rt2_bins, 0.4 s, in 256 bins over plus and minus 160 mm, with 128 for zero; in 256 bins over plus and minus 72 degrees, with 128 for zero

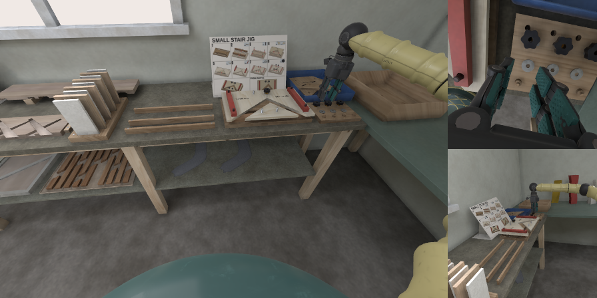R 858 -503 95, 0 0 -100, -5 -100 0, 36. Base. Head -2 45. Camera 131 -5 494, 71 -3 -71, -4 -100 0

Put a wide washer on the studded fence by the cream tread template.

0 127 120 98 127 128 126 174 128 128 128 128 128
